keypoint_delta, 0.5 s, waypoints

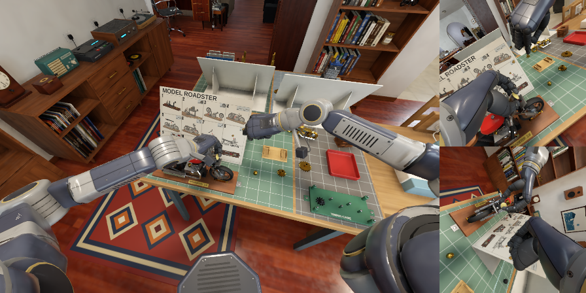R 114 481 412, -9 91 41, -100 -8 -3, 0, tips 21 44 80, 17 48 125, 6 43 74, -10 40 67, -22 39 60. L -19 521 357, 28 96 5, -41 17 -90, 14, tips 14 -34 124, 24 -61 125, 6 -64 125, -10 -43 56, -22 -42 51. Base. Head -5 52. Camera 705, -1 79 61, 100 1 0

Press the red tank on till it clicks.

R500500500t501500500i499500500m500500500r500500500l500500500 L504508499505498512494502488t499482494i499505498m500514493r500500500l501501500 B500500500
